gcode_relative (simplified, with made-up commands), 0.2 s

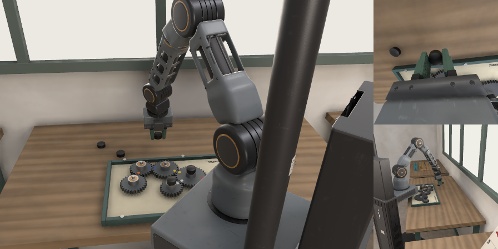R 471 -174 86, 15 -16 -98, -71 -71 0, 28. Base. Camera -186 577 710, 50 -70 -51, -81 -59 2

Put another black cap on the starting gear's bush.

G91 G1 X-44.6 Y36.3 Z3.6 A0.0 B0.0 C0.0 S0.0
